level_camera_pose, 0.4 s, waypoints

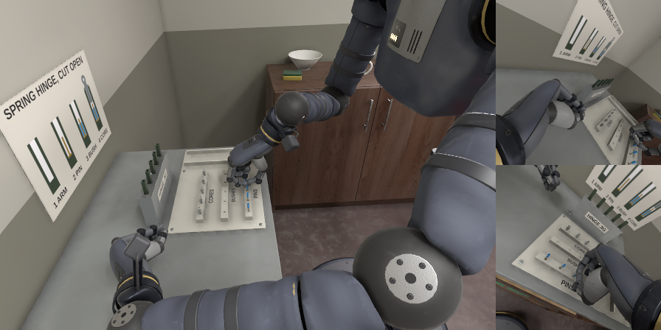R -20 478 579, -1 100 -1, -100 -1 -5, 0, tips 17 39 103, 20 51 105, 6 43 73, -10 40 65, -21 39 59. L -183 431 396, 31 34 89, 94 0 -33, 0, tips 14 -39 123, 22 -48 125, 4 -49 125, -12 -51 122, -28 -53 110. Base. Camera 499, -2 58 81, 100 3 0
R495619395499600499400499495000t500500500i500500500m500500500r500500500l500500500 L454608349531534589594500467000t500500500i500500500m500500500r500500500l500500500 B500500500

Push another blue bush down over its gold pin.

R495623395500600500400500495000t500497502i499502502m500500501l501500500 Lt501497500i501498500m500500499
